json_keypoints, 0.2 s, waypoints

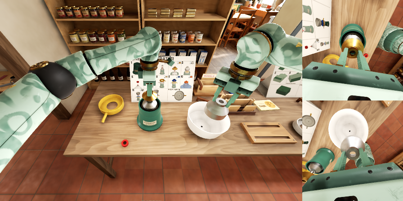R 458 -274 262, 0 1 -100, -64 -77 0, 39. L 546 8 236, -1 0 -100, -100 -1 1, 29. Base. Head 0 46. Camera 153 0 579, 70 0 -72, 0 -100 0
{"right": {"points": [458.2, -274.9, 382.1, 476.9, -251.5, 262.2, 439.1, -296.6, 261.9]}, "left": {"points": [547.1, 7.0, 356.2, 521.9, 7.4, 236.4, 570.8, 7.8, 236.1]}, "base": [0.0, 0.0, 0.000], "head": [0.001, 0.801]}

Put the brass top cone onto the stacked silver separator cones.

{"right": {"points": [458.1, -275.0, 382.4, 464.4, -266.5, 262.5, 451.5, -281.8, 262.4]}, "left": {"points": [547.5, 7.6, 354.2, 526.9, 8.4, 234.3, 566.3, 8.4, 234.0]}, "base": [0.1, 0.0, 0.000]}
